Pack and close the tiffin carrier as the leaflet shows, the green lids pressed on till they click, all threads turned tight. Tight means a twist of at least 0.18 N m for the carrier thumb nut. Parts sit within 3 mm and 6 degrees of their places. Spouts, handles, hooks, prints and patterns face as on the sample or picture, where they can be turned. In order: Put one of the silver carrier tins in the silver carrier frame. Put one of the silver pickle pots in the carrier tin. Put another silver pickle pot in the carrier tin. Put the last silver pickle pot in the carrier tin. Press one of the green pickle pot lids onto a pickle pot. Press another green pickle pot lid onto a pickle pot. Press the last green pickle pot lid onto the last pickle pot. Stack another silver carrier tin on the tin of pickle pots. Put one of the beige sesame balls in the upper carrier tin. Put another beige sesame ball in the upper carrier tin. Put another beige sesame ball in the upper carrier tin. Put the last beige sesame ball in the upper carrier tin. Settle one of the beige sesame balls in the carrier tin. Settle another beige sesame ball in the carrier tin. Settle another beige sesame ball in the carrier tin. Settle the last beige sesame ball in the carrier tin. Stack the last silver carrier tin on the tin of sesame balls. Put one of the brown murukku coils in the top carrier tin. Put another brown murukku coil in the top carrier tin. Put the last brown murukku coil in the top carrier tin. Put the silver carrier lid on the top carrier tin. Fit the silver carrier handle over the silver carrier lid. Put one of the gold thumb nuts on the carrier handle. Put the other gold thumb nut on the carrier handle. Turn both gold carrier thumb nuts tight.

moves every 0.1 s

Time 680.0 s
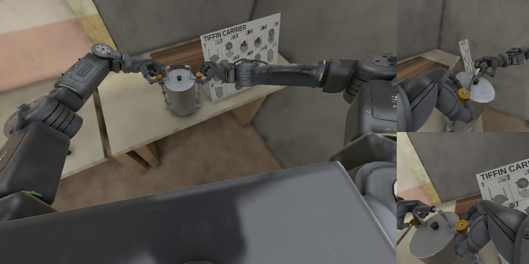C563 R499610367416555494493500600020t512517589i514562592m506536558r492534551l482534547e596561307 L462610364568554451442500418020t515484591i514440591m506463558r492466552l482467546e413577293

R500499499500497500500m500500504r500500502l500500501 L500499498500496500500m500500504r500501502l500500503
R500499499500491500500i499499500r500500502l500500501 L499499498500490500500m500500503r500500502
R500499499500485500500r500499502 L499499497500483500500l500499502e468505479
R500499500501481500500i500499500r500500502 L498499497500478500500r500500502
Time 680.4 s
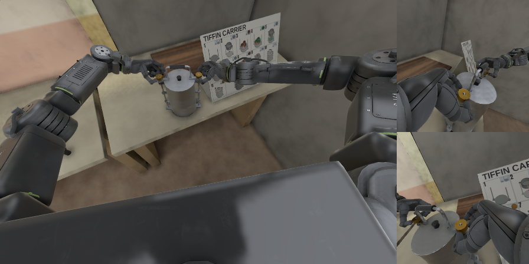C563 R499610367417554489487500599018t513518590i514561592m506536562r492534553l482534548e595558308 L462609364572555457448500414019t514483591i514439591m505464562r492466554l482467549e408578290

R500499500501478500500r500500502l501499502 L499499496500476500500l500500501
R500498501501477500500 L499499496500474500500r500500501
R501499500500476500500 L500499496500474500500
R501499500500476500500 L501500496500473499500t499499500
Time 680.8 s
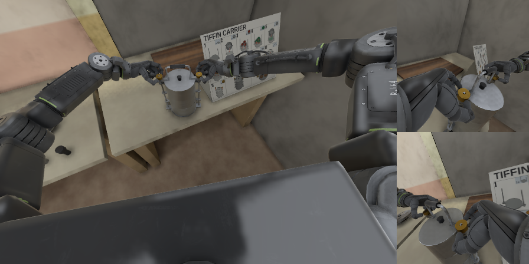C563 R499609367421554470464499593017t513518590i514561591m506536562r492534555l482533550e589551313 L463610364580555477472499404019t514483591i514439591m505464562r492467556l482467550e397578282

R501499500500476499500 L501499497501473499500
R500499500500476499500 L501499497501473500500
R500499500500477499500 L502499497501476500500e485458500
R500499499500480500500 L502498496501480499500e491449507
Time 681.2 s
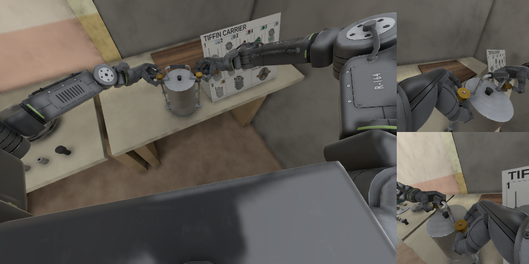C563 R500609367432555452442500581017t513518590i514561591m506536562r492534555l482533550e581549317 L463610365583556500501499400018t513482591i514439591m505463562r492466556l482467550e390571278

R500499499500483500500e477512509 L506498493500487498500e496468506
R500499498500485500500 L504498494500489498500e497501496
R500499498500485500500 L502498496500492499500e498518492
R500499498500484500500 Lm499500501e499518493
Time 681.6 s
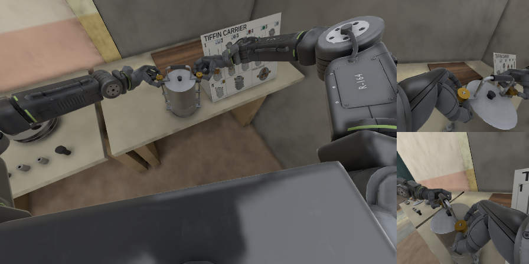C563 R500610366441555440429500570017t513518590i514561591m506536562r492534555l482533550e575552319 L463610364583554511514499401018t513482591i514439591m505463562r492466556l482467550e388566277

R501499498500488500500
R501499499500492500500 Lt501500499
Lm500501501
hold
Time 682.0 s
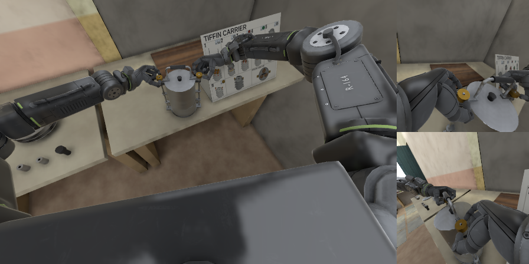C563 R500610366448555434421500562017t513518590i514561591m506536562r492534555l482533550e570554321 L463610364583554514516500401019t514483590i514439591m505463562r492466556l482467550e388568276

hold
hold
Lt500499500
hold
R502499499 Lm501500500
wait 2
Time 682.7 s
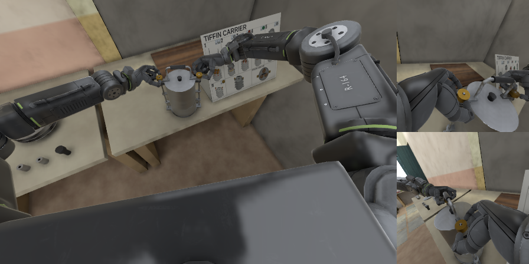C563 R500609366448555434421500562017t513518590i514561591m506536562r492534555l482533550e570554321 L463610364583554514517500401018t514483591i514439591m505464562r492466556l482467550e388568276

R502500499
Lt500498499
hold
Lm500500501
hold
R500499498t501505500i500495500 L501499500500499501500t500499500i501505500
R499499496500499500500 L501499499500498501500t499500500
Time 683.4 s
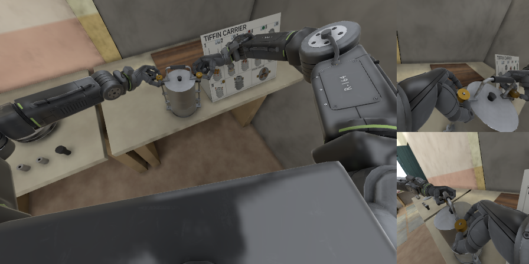C563 R500610366448555434421500562014t514520590i514558592m506536562r492534555l482533550e569555321 L463610364583554514517500401017t514482590i514441591m506463562r492466556l482467550e388568276

R498499496500498500500i501495500 L501499498t499500500
R498499496i500499500 L501499498500498500500t499500500i500505500
R499499496500501500500t500501499i501496498 L506500497500503500500t501500500i500505500
R499499496500507500500t501511496i502487494m500500498r500500498l500500498 L506500499500507500500t501500500e507461519
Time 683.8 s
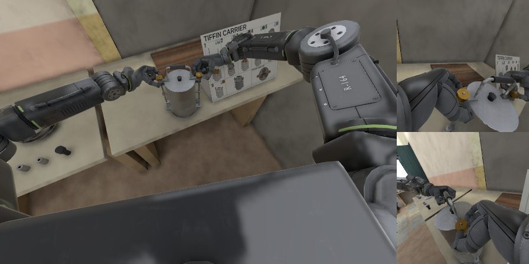C563 R500610365449555433421500561012t514521590i514556591m506536562r492534555l482533550e569555321 L463610364583554514517500401015t514482591i515446592m506463562r492466556l482467550e388570275

R500499496500512500500t502521490i504479488m500500497 L505499501501510500500t501496499i501503499m499500500e519426537
R501499497500517500500t504525487i505479487r500500497l501500498 L500499502501514501500t501485495i502512493m500500499r500500498l500500498e532413542
R501499497500520501500t504526486i505478486m500500497l501500498 L498497503501518502500t502476490i504518487m500500499l501500498e540426541
R501499497500523501500t505526486m500500497r500500498 L497497501500523502500t502474487i505520485m500500498r500500497
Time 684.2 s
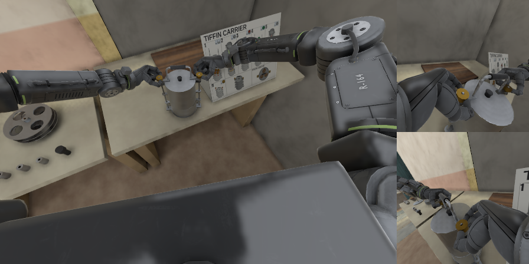C563 R499610366439554443432500573010t512523590i514555592m506536558r492533553l483533547e576552319 L464610364585553502502501400011t516480591i515450590m505462558r492466554l482467548e394549285

R501499497500525500500i505477484r500500498l500500498 L497496501499525502500t502474486i505520486m500500498l501499498e539471529
R500499498500525500500m500500497r500500498l500500498 L497496501499526502500t502473484i505521486m500500498r500500498e534488524
R499499498500525500500 L497496501499526502500t501473483m500500498r500500498l500500498e529503521
R500499499501525500500t505523488i505475481m500500498r500500498l500500498 L497497500500526502500m500500498r500500498l500500498e526511518
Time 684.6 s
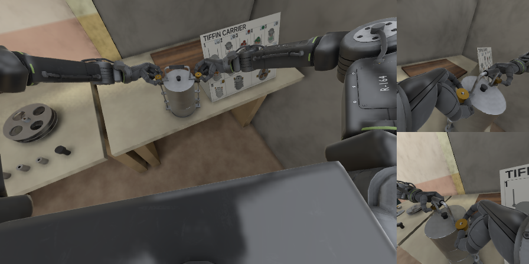C563 R499610366426554460453500588009t512524589i515555593m506536555r492533551l483533545e585550315 L463610364582554480476500403010t517478593i515449591m505462555r492466552l482467546e403543292

R500499499500526500500 L499497499500526501500
R501499499500526500500i505475480m500501498r500501498l500501499 L499497500500525501500t500475482m500500499r500500498l500500498e526525517
R501499499500526500500 L499497500500525501500
R501499500500522500500 L498497500500521501500
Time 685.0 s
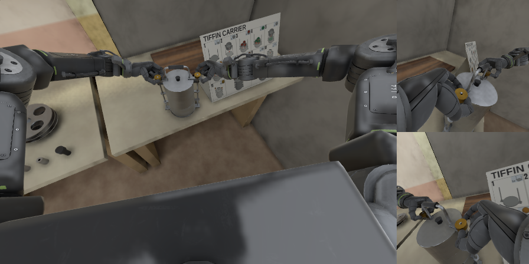C563 R498610366418554480477500597009t511525589i515556594m506537553r492534549l482534544e592554311 L463610363573554459451500413007t518476593i516452590m505462550r492467549l482467544e411549297

R501499499 Lt499476481m501501502r500499498l500499499
Rt507522489i506475479r499501499l500501499
hold
Li504518487r500499499l500499499
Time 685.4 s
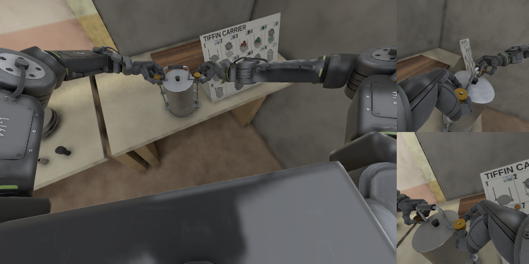C563 R499610366417554487485500599009t512524590i514555593m506537553r491535548l482535543e594558308 L463611363569554452444499417005t518475593i516453590m505462549r492466548l482466543e415553299

hold
Rt506522489i506476483r500501499 Lt498476481i504518488m501500502
R500499499t503511496i503487493 Lt498486492i502509495m500500502e499504499
Rt500499500i500499500r500499500 L497495500t500501500i500501500m500500501r500501500l500501501
R500498499i500501500r500499501 Li499499500
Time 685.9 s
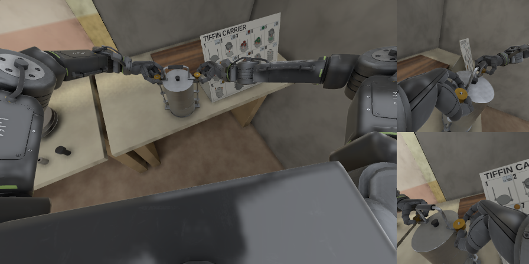C563 R499610366417554488486500599010t513524590i515555594m506537553r492535547l482535543e595558308 L463610363569554452444499417007t518476593i519452591m505462550r492465547l482465543e415554299

Rt499498500i499502500 Lt500502499i497499499
Rt499498500i499503500 Lt500501498i499499498
Rt499496500i499504500 Lt500502498i500498499m500501501r500500501
Rt500496500i499505499m500499504r500500502l500499502 Lt497505497i498492499m500502504l501501502
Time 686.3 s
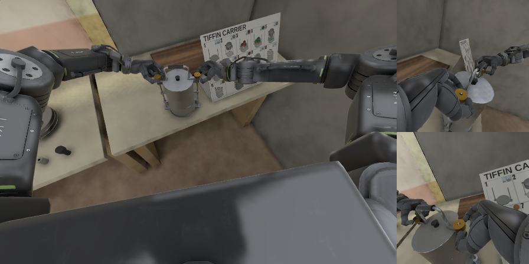C563 R499609367417554488486500599014t512521590i514558594m506537553r492535548l482535543e595558308 L462609363569555452444499417012t519479593i515448591m505462551r492466548l481466544e415554299

Rt501497500i500503498m500499506r500499503l500499504 Lt496507499i498489500m500501507r500499504l501501504
Rm500499507 Lt495504498i498490500m500501509r500500504
Rt501499501m499500505r500500505 Lt497500499i499496500l500500503
R500500499500497500500m499500504r500500504l500500501 L500500498500496499500m501500505l500501502
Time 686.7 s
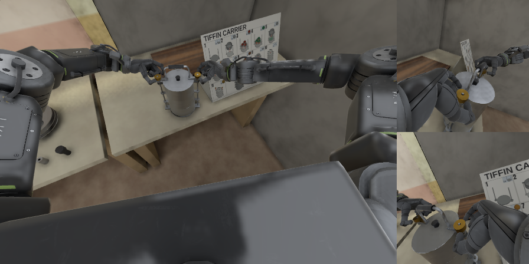C563 R499609367417554488486500599018t513518590i514561592m506536560r492534552l482534547e595558308 L462609363569555453444499417021t514485590i514437591m505464558r492466552l482467547e415554299

R500500499500491500500l500500501 L500500498500490500500t500498500i500502500m501499506r500500502l500500501e481497490
R500499500501484500500t501500500r500500502l500500501 L500500497500483500500m500498506l500500501
R500499500501480500500l500500501 L500500497500477500500m500498506l500500501e460494477
R500498500501477500500l500500501 L500499497501474500500t500499500m500499506r500500502l500500501
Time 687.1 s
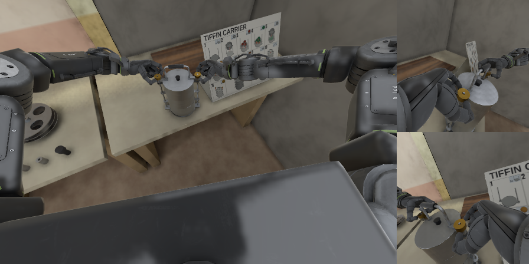C563 R499609366419554478474500596018t514518591i514561592m505536562r492534555l482534548e592554311 L461609364575555463456499410019t514483590i514439591m505463561r492466554l482467549e408551295

R500498500500476499500l501499502 L500499497501473500500
R500498500500475499500 L501498498501473500500
R500499500500475499500 L501499498501473500500
R500499500500475500500 L501499498500473500500
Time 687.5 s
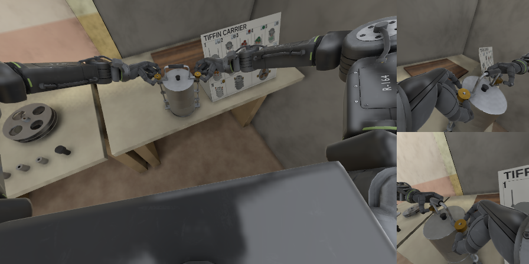C563 R499609366427554458450500587018t514518591i514561592m505536562r492534555l482533550e584549315 L461609365582555485482500402018t514482590i514439591m506463565r492466555l482467550e397550288

R499499500500475500500 L501500497500475500500
R499500499500476500500 L501500497500480500500m499500501
R499499499500477500500
R500499498500482500500e473516508 Lm499501499
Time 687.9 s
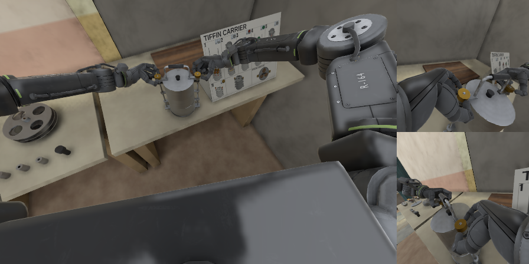C563 R499609366440554441430500571018t514518591i514561592m505536562r492534555l482533550e575551319 L461609365584555504505500400019t514482590i514439591m505462566r492466555l482467550e392553283

R500499498 Lm500502498
hold
hold
Lm500501498
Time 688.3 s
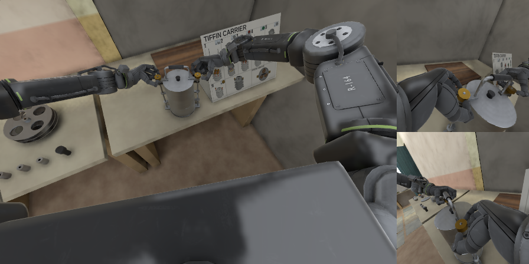C563 R499610366446554436423500564018t514518591i514561592m505536562r492534555l482533550e571555320 L461610365584555506507500400018t514482590i514439591m505463565r492466555l482467550e391554282

Lt501500501m500501498
Ri500499500 L501499499m500500498
R500499498t501505500i501495500 L501499498i500505500
R498499497 L500498497500499500500t500500499
R498499496i501495500 Lt499500499
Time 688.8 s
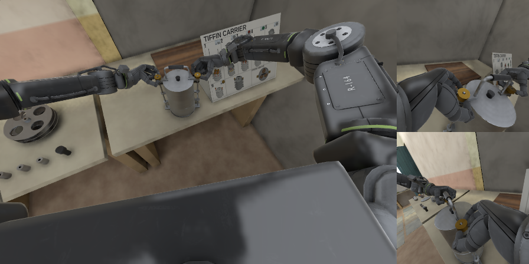C563 R498610366446554436423500564013t514522591i514558592m505536562r492534555l482533550e571555320 L461610365584555506507500400016t514482591i514443591m505463562r492466555l482467550e391554282

R498499496i500500499 Li500505500
Rt500498499i500499499 Li501505500
Rt501508497i502489495m500500499r500500499l500500499 L501499498i500501500
R500499497500505500500t502518492i504480490m501500497r500500497l500500498 L501499498500505500500t501493499i501506497m500500499r500500499
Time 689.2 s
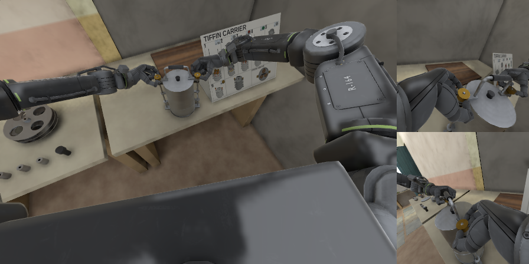C563 R498610365446554436423500564011t514523590i515556591m505536561r492534555l482533549e571555320 L461610364584554506507500400015t513482590i515445592m505464562r492466555l482467550e390554281

R501499497500513500500t502520491i504479488 L501499499500513500500t502484495i503514492m500500497r500500498l501500498
R501499497500520500500t503521489i505479487m500500497l501500498 L501499499500520500500t503475490i505521486
R502499498500525500500t503522489i505478486m500500497r500500498l501501498 L501498500500524500500t503476488i505522485m500500497r500500498
R502499498500527500500r500500498 L500498500500526501500t503475488i504523485m500500497r500500498l501500498
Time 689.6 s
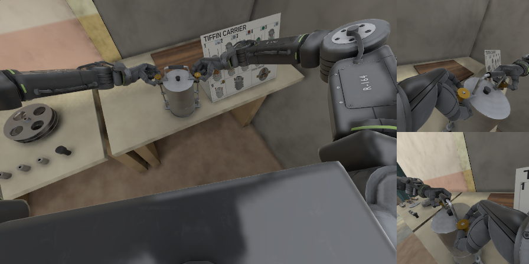C563 R498610365435554447437500577010t513524589i514555591m505537557r492534552l483533547e578552318 L461610364584554490488500401011t514478591i515446591m505464559r492466553l483467548e395551286

R502499498500529500500i505478485m500500497r500500498l500500498 L500498500500527501500t503475487r500500498
R501499498500529500500r500500498l500500498 L500498500500527501500m500500497r499500498l500500498
R501499498500529500500 L501498500500528500500t502475484r499500498l500500498
R501499498500528500500t505521490i505478484m500500498r500500498l500501498 L501498500500528500500e538527523
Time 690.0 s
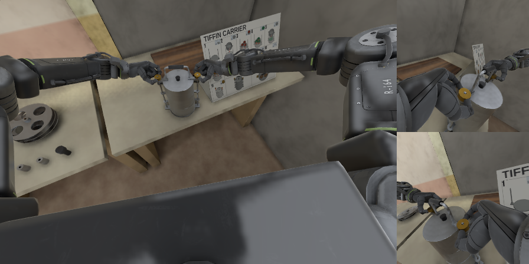C563 R497610366422554468462500593009t512524589i515555592m505537555r492534550l482533545e587552314 L461610364577555467461500408011t516478593i515447590m505463556r491466550l482467545e403551293

R501499499500528500500 L501498500500528500500t501474482m500500498r500500498l500500498
R501499499500523500500 L501498499500523500500
R501499500501516500500t507520491i505477482m500501499r500501499l500501499
Lt499474481i505522487m500499499r500499499l500499499
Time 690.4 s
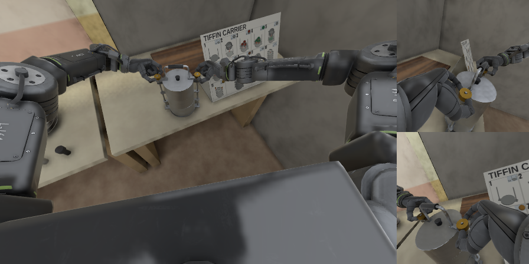C563 R497609366417554486483500599009t511525588i515556593m505537553r492534548l482534543e593556309 L460610365568555451442500418011t518479594i515447590m505463554r492466549l482467544e414559298

hold
hold
R500499500500501500500t507520491i505477481r499501499
Lt498474480m500500499r500499499l500499500
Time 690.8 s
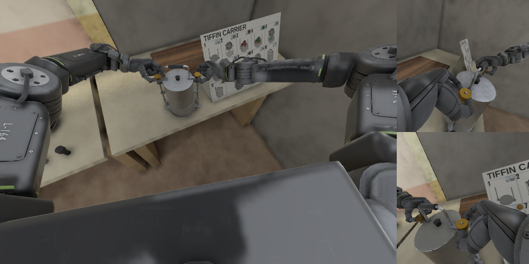C563 R498609366417555487485500599010t511525588i515556593m505538553r492535548l482535543e594557309 L460610364568555451441500419011t518479594i515447590m505463553r492465548l482466543e415560299

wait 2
Rt508519493i505477484r500501499 Lt498473480i504521489
Rt504510497i502487493 Lt498485492i502511496
Rt500499500i500499500r500499500 Lt500501500i500501500
Ri500501500r500499500 Li500499500
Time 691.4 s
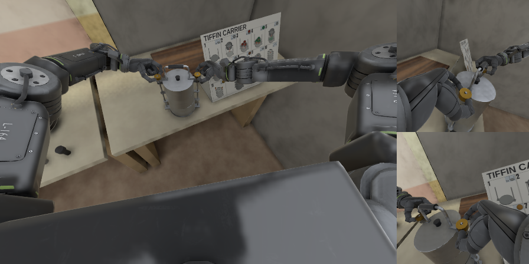C563 R498609366417555487485500599011t511524589i515557594m505538553r491535547l482535543e594557309 L461609364568555450441500419013t518480594i515447590m505463552r492465548l482465543e415560299

R499500500t500498500i500502500 Lt500502499i500499500
Rt500498500i500502499 L501499497t500502499i500498500
Rt500496500i500503499 Lt500503499i499497500
Rt500494501i499505499m500499504r500499503l500499501 Lt498505499i499492501m500501504r500501503l500500502
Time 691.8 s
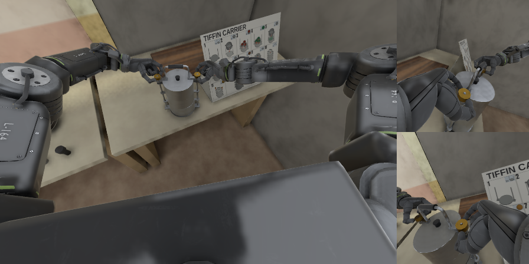C563 R497609366417554488485500599015t511521589i515560593m505538553r491535547l482535543e594557309 L461609364567555450440500420017t518483593i514444590m505463552r492465548l482465543e416560299

Rt502495501i499504499m500500505l500498505 Lt497503498i499494501m500502506l500500503
Rt502498501i499502499m500500505r500499506l500499503 Lt497500498m500501508r500502504l500501502
Rm500500505l500499502 Lr500501505l501502504
Rm500500504l500500501 Lm500499504
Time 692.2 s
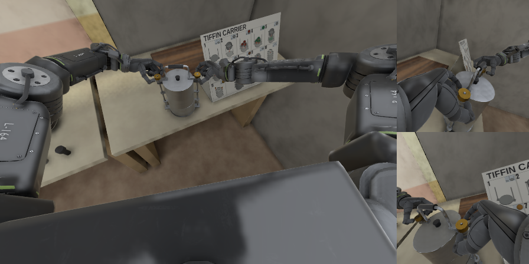C563 R497610366417554488485500599020t513517590i514562592m505537560r491533553l482533546e594557309 L461609364567555450440500420020t515484591i514439591m505464561r492467553l482467547e416560299

Rt501500501i500499500m500499504r500500502 Lt499499499
Rm500500502r500500502l501500501
Rl501500501 Lr500500501l500500501
Rl501500501
Rl500500501 Ll500500501
Rl500500501
Rl500500501
Rl500500502
R499499498 L499499497
hold
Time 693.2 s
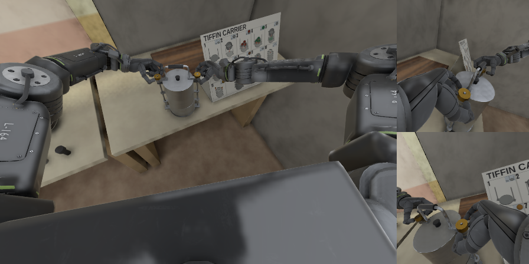C563 R497610366417554488485500599019t513517591i514561592m505537562r492533555l482533550e594557309 L461609364567555450440500420019t514483590i514439591m505463562r492467555l482467550e416560299

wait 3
R500499499t500501500i500499500 Lt500499500i500501500
L500498498t500497499i500503499m500500499r500500499
R500499499500499500500 L499498498500499500500t500499500i500501500m500500501r500499500
R500499499500494500500 L499498498500494500500e487500495
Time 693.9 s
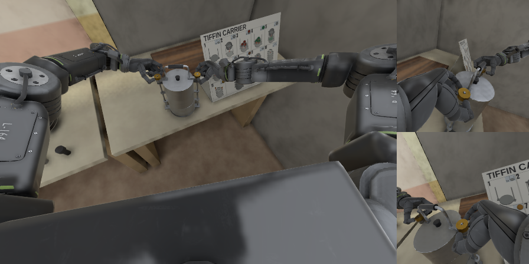C563 R497609366417554487485500599018t514518591i514561592m505537562r492533555l482533550e594557309 L460609364567555450441500419017t514481590i514440591m505463562r492466555l482467550e415560299

R500499500500488500500 L499499498500488500500i500499501m500500501r500500501
R500498500501482500500 L499499498500482500500
R500498500501479500500 L498499497501478500500
R500498500500477500500 L499498497500476500500
